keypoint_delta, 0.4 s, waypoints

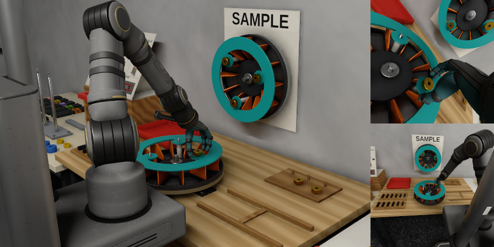R 17 516 1293, 0 100 0, 68 0 73, 52, tips 12 6 104, 18 70 105, 3 71 105. Base. Camera 1430, -1 31 95, 100 4 0

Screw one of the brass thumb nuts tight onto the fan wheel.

R514501536502500504496500497t501503500i500500500m500500500 B500500500
